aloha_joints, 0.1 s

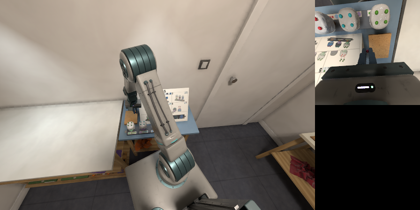R joints -7 34 -2 113 2 33 25, 524 46 154, 0 0 -100, 35 94 0, 7. Torso joints 588. Camera -7 116 816, 59 -29 -75, -44 -90 0
[-0.124, 0.596, -0.031, 1.975, 0.036, 0.569, 0.428, 0.07, 0.588]

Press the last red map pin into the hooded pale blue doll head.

[-0.056, 0.489, -0.033, 2.116, 0.032, 0.541, 0.361, 0.00, 0.588]
